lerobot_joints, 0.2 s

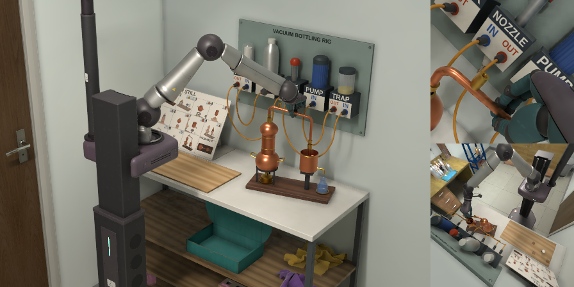R joints 47 44 5 77 -115 -49 76, 613 -312 350, 31 9 -95, 90 30 32, 0, tips 15 41 123, 24 52 124, 7 51 124, -10 43 56, -22 42 51. Torso joints 845. Base. Camera -1631 -1690 1354, 72 57 -40, 63 -78 1
{"j1.pos": 47.4, "j2.pos": 44.0, "j3.pos": 5.4, "j4.pos": 77.3, "j5.pos": -114.8, "j6.pos": -48.6, "j7.pos": 75.5, "grip.pos": 0, "thumb_x.pos": 15.4, "thumb_y.pos": 41.3, "thumb_z.pos": 123.2, "index_x.pos": 23.9, "index_y.pos": 51.9, "index_z.pos": 123.9, "middle_x.pos": 6.6, "middle_y.pos": 50.8, "middle_z.pos": 123.6, "ring_x.pos": -9.8, "ring_y.pos": 42.7, "ring_z.pos": 55.9, "little_x.pos": -22.2, "little_y.pos": 42.2, "little_z.pos": 51.1, "t1.pos": 845.4, "forward.pos": 0.0, "left.pos": 0.0, "turn_left.pos": 0.0}

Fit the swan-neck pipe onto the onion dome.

{"j1.pos": 47.6, "j2.pos": 44.3, "j3.pos": 5.6, "j4.pos": 77.5, "j5.pos": -114.5, "j6.pos": -48.4, "j7.pos": 75.1, "grip.pos": 0, "thumb_x.pos": 16.6, "thumb_y.pos": 52.2, "thumb_z.pos": 119.3, "index_x.pos": 22.1, "index_y.pos": 46.5, "index_z.pos": 121.8, "middle_x.pos": 5.8, "middle_y.pos": 44.6, "middle_z.pos": 120.3, "ring_x.pos": -9.9, "ring_y.pos": 42.9, "ring_z.pos": 56.0, "little_x.pos": -21.9, "little_y.pos": 42.2, "little_z.pos": 51.3, "t1.pos": 845.6, "forward.pos": -0.1, "left.pos": 0.1, "turn_left.pos": 0.0}
